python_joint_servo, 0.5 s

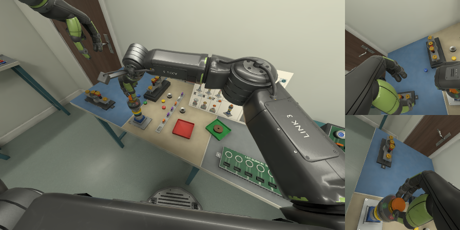R joints 99 -11 -91 69 -102 58 -144, 479 238 196, 1 2 -100, 65 76 2, 23, tips 15 25 124, 24 62 125, 6 63 125, -10 42 56, -22 42 51. L joints 145 60 -115 99 -83 79 -144, 482 320 383, 0 0 -100, -100 1 0, 44, tips 16 -17 124, 23 -76 125, 6 -76 125, -10 -40 66, -21 -39 60. Torso joints 431. Base. Head 6 50. Camera 99 11 545, 63 6 -77, 10 -99 0
right.servo_j([1.723, -0.186, -1.595, 1.197, -1.779, 1.007, -2.513])
right.gripper.move(0.023)
right.move_thumb(0.015, 0.025, 0.124)
right.move_index(0.024, 0.062, 0.125)
right.move_middle(0.006, 0.063, 0.125)
right.move_ring(-0.010, 0.042, 0.056)
right.move_little(-0.022, 0.042, 0.051)
left.servo_j([2.524, 1.052, -2.015, 1.727, -1.446, 1.374, -2.518])
left.gripper.move(0.044)
left.move_thumb(0.016, -0.017, 0.124)
left.move_index(0.023, -0.076, 0.125)
left.move_middle(0.006, -0.076, 0.125)
left.move_ring(-0.010, -0.040, 0.066)
left.move_little(-0.021, -0.039, 0.060)
torso.move(0.431)
base.move(0.000, 0.000, 0.000)
head.move(0.101, 0.880)

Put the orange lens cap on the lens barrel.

right.servo_j([1.722, -0.187, -1.596, 1.197, -1.780, 1.006, -2.512])
right.gripper.move(0.041)
right.move_thumb(0.015, 0.015, 0.124)
right.move_index(0.024, 0.076, 0.125)
right.move_middle(0.006, 0.076, 0.125)
right.move_ring(-0.010, 0.041, 0.060)
right.move_little(-0.022, 0.040, 0.055)
left.move_thumb(0.015, -0.017, 0.124)
left.move_middle(0.006, -0.077, 0.125)
left.move_ring(-0.010, -0.040, 0.065)
